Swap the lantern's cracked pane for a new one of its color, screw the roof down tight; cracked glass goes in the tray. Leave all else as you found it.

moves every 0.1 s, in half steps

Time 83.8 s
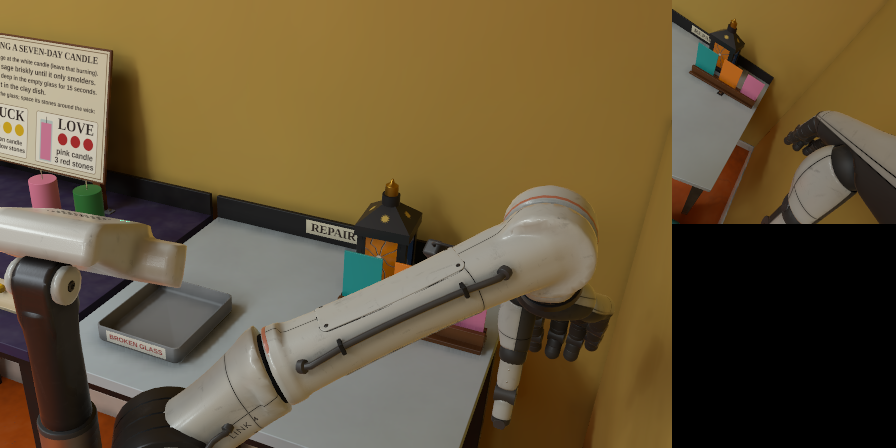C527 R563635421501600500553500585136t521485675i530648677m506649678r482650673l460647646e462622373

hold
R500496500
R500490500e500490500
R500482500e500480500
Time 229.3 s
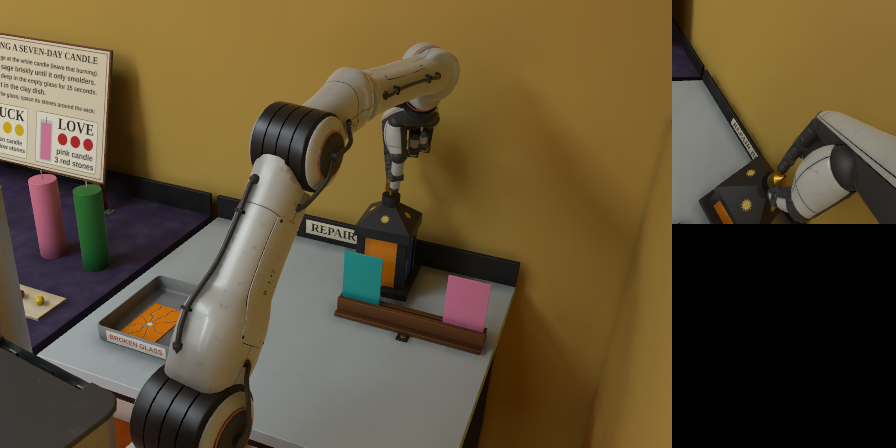C527 R536636578500600500495500600011t521543677i522586679m509564589r485561579l469560572e489574456

R500506496
R502502496
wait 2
Rt502512497i502488496
Rt501504499i501496499
R501498494t500499500i500501500
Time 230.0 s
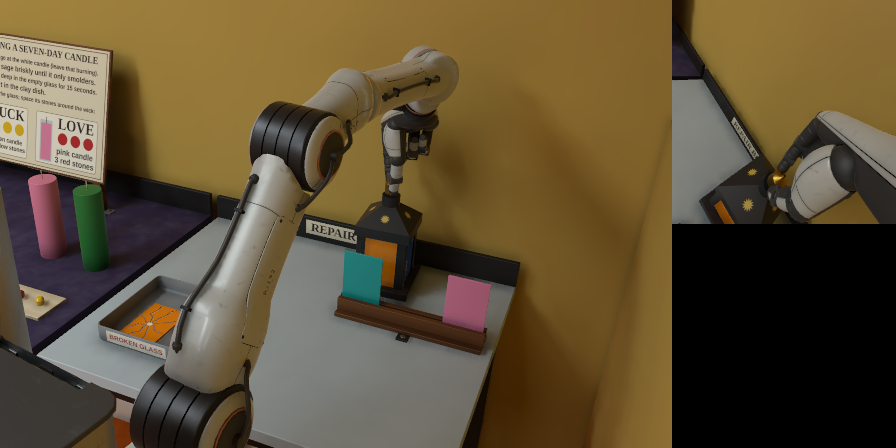C527 R536637578500600500495500600011t522543677i522587679m509564589r485561579l469560572e489574456

R500498491500498500500
R500498491500494500500t499498500i499501500
R500500496500486500500t500497500i500501499
R502500496500472500500t500494500i500504499m500499502r500499502l500499502
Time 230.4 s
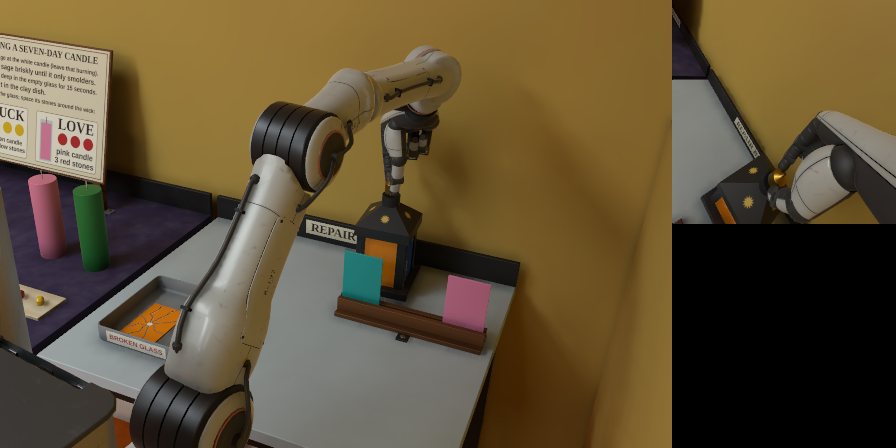C527 R536637577500600500491500600014t521541677i521591679m509564589r485561579l469560572e490575456

R501498498500458500500t500497500i500505499m500500503r500500505
R499498497499450502500t499500500m500498510r500499506l501497507
R499498497499450502500t500502500i500501500m500499506r501495507l502496506
R499498497499454502500i500498500m499499509r501496506l501498507
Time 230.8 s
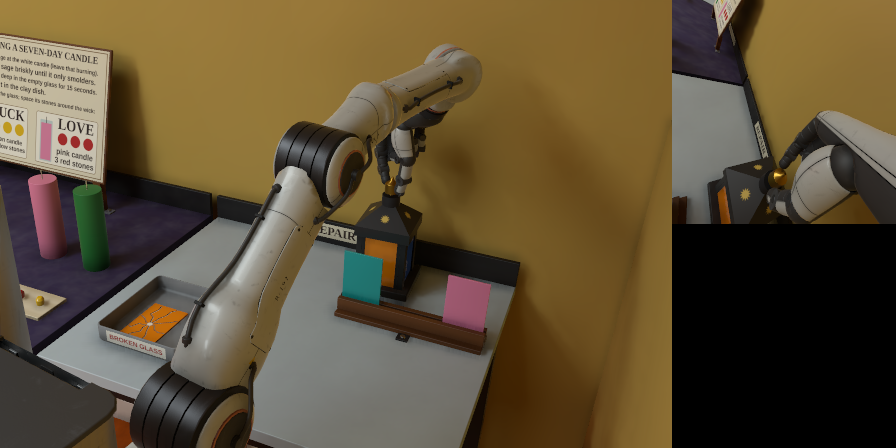C527 R536637577501600500456500590019t521539677i522596678m509562597r486559586l469556578e498585464

R499498497499460502500m499500508r500498506l501499505
R499498497499470502500r499501505l500501504
Rr500500503l501500503
Rr500500502
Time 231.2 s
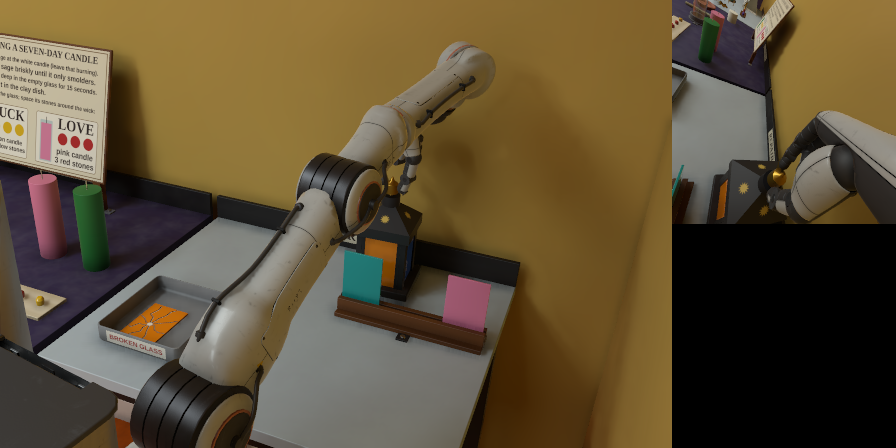C527 R536637577500600500438500578017t521539677i522594678m509562604r486557593l469556584e504598471

Rm500500501
hold
hold
Rt500502500i500497500
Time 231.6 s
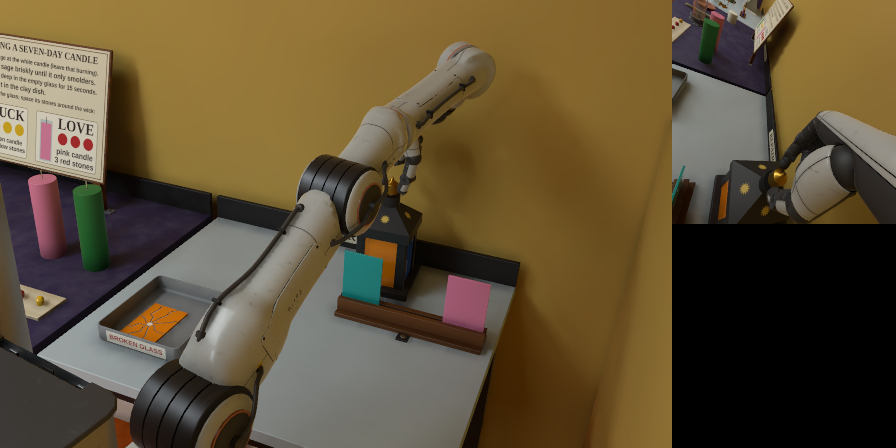C527 R536637577500600500438500578017t521539677i522594678m509562605r486557594l470555585e504598472

R497500497t500505500i500494500
hold
R499498497t500505500i500498500
R502498496500502500500t500504500
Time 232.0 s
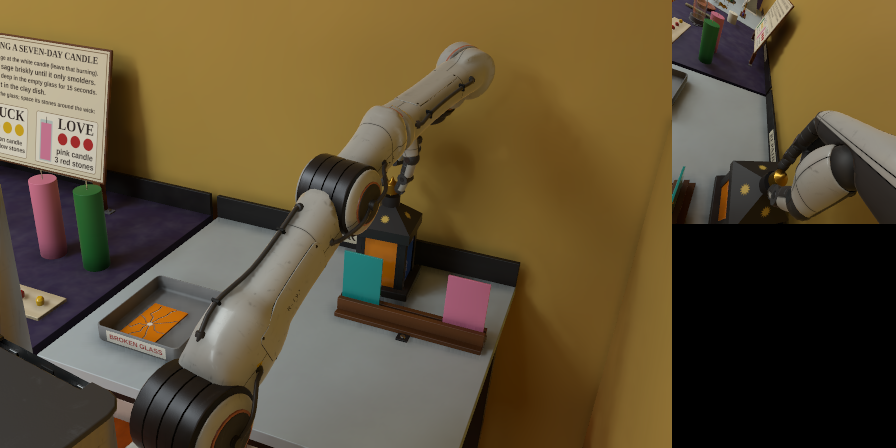C527 R536637577500600500438500578011t522544677i522591679m509562605r486557594l470555585e504598471

Rt500501500i500495499
R499498497500502500500t500506498i501489497m500500498r500500498l500500498
R499498497500508500500t501511496i502483495m500499495r500500496l501500496
R501498498500522500500t501514496i502483495r500500496
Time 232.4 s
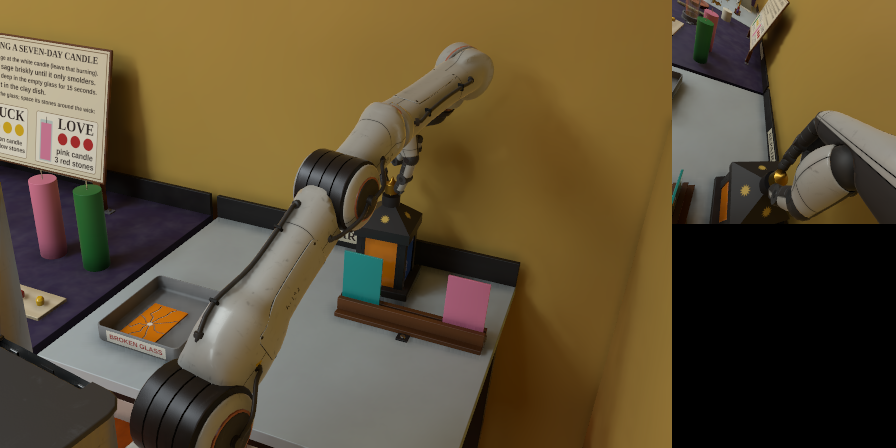C527 R536638577500600499441500581009t521545676i522589678m509562603r486557592l470555583e503595470

R500498496501536498500m500500495r500500496l501501496
R500498496501544498500m500500495r500500496l501501496
R500498496501552498500t502514496r500501496
R502498496501562498500m500500496r500501496l500501497
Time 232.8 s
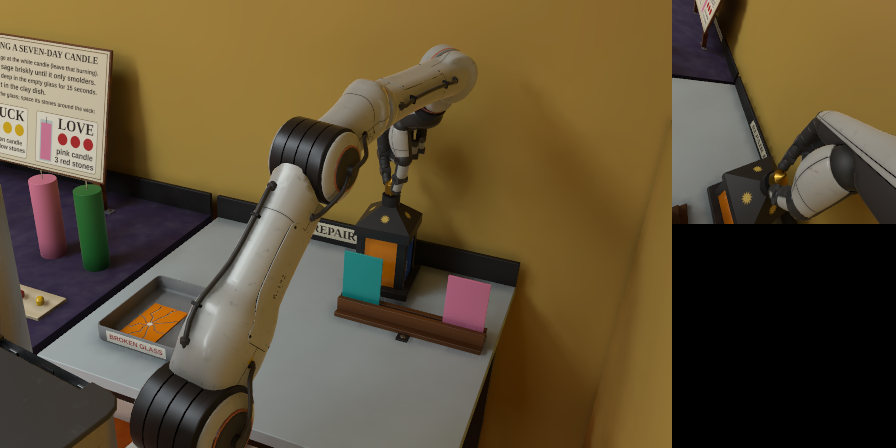C527 R535637577499600499475501597008t521545676i522588678m509561597r486557586l470556577e495581461

R502498495501564498500m500500496r500501496l500501497
R501498494501558498500
R500498496502554496500m500500496r499501497l500501497
R500498496500552496500
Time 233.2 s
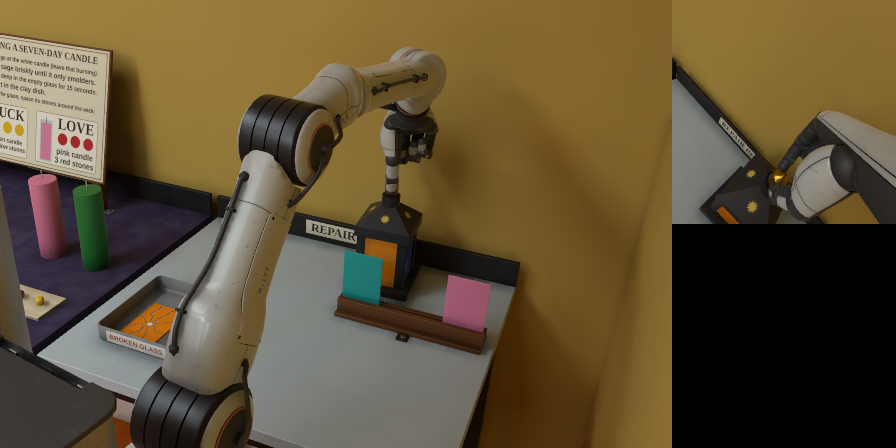C527 R535637577499600500519500598008t522546676i522589678m509562592r486558582l470558574e486571453

R501500494499550497500m500501497r499502498l500501498
R502500495499548497500
R502500495499550497500m500502498r500502498l500501499
R500500496499550497500
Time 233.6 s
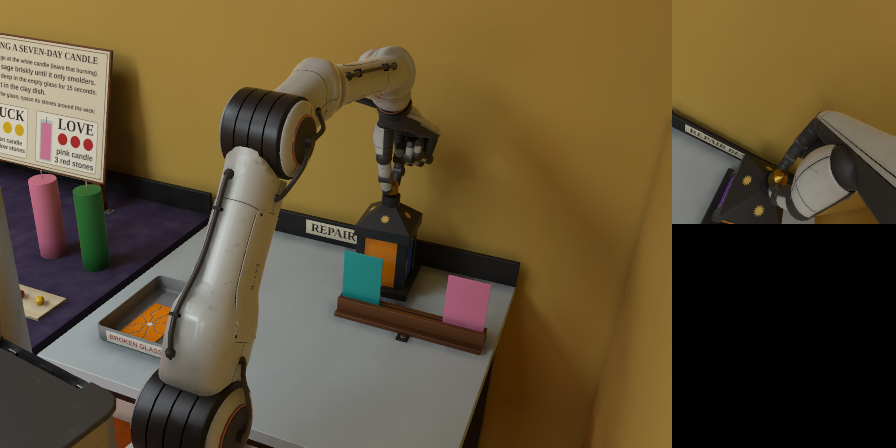C527 R535637577499600501553500585009t522545676i522589678m509564589r486560580l469559572e481569451

R501500494498552499500
R501500494496560498500
R500500496496570498500
R500500496496580498500
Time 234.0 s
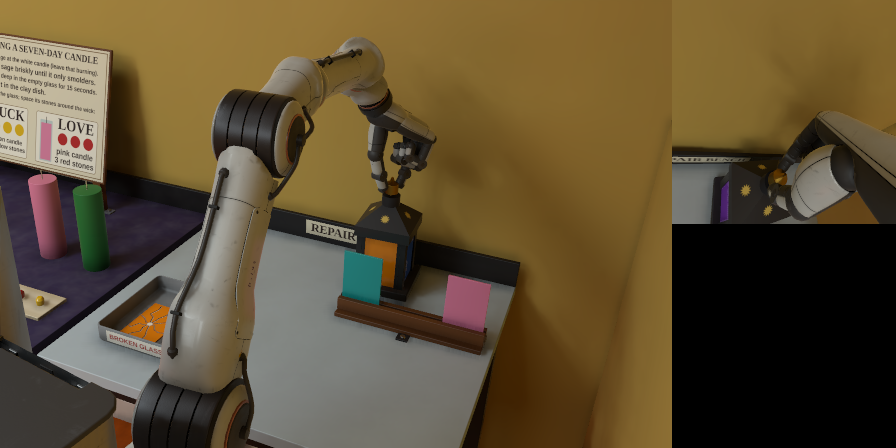C527 R535637577499600501583500556009t523545676i522589678m509564589r486560579l469559572e477570456

R500500496496580498500
R500500496496578498500
R502500496496568498500t499514496r499501500
R502500496496556500500
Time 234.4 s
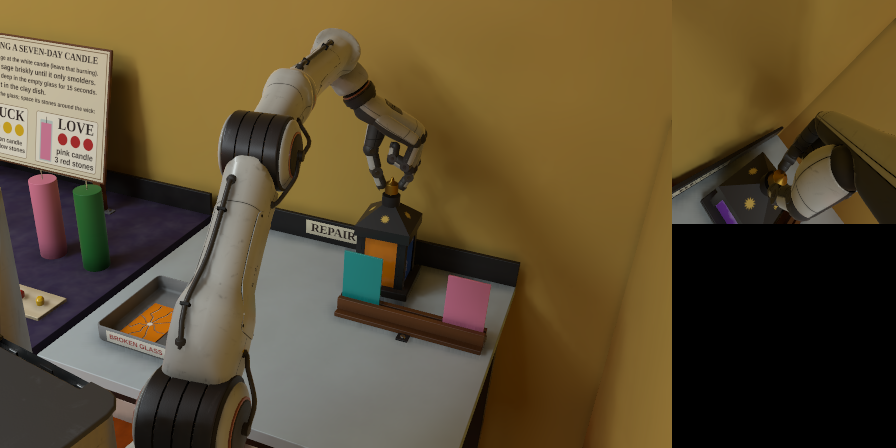C527 R536637578500600502600500497010t522544676i522588678m509564589r485561580l469559572e477582470

R500500496496542500500
R500500496497522501500
hold
hold
